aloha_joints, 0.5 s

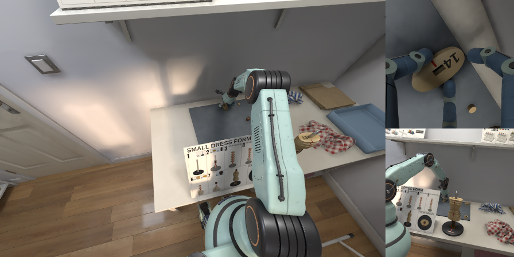R joints 17 56 69 15 27 34, 677 -198 33, 38 -3 -93, 41 -89 19, 50, tips 0 -33 147, 29 17 146, -29 16 146. Torso joints 285. Base. Camera 42 194 725, 55 -13 -82, -22 -97 0
[0.305, 0.979, 1.199, 0.269, 0.477, 0.594, 0.35, 0.000, -0.033, 0.147, 0.029, 0.017, 0.146, -0.029, 0.016, 0.146, 0.285, 0.000, 0.000, 0.000]

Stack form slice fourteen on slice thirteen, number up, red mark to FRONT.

[0.304, 0.982, 1.204, 0.272, 0.469, 0.592, 0.18, 0.000, -0.024, 0.145, 0.021, 0.012, 0.145, -0.020, 0.010, 0.144, 0.285, 0.000, 0.000, 0.000]
